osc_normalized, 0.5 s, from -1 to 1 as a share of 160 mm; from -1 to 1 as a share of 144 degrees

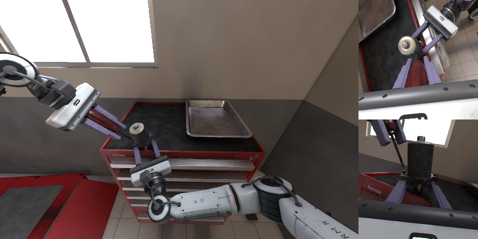R 530 162 31, 90 41 15, 40 -91 9, 55. L 481 224 118, 29 -44 -85, -90 16 -40, 32. Camera 159 2 388, 83 2 -56, 2 -100 0

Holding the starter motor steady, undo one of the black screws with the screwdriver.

[0.000, 0.000, 0.000, 0.000, 0.000, 0.000, 0.30, 0.001, -0.002, -0.001, 0.118, -0.180, -0.349, 0.98]
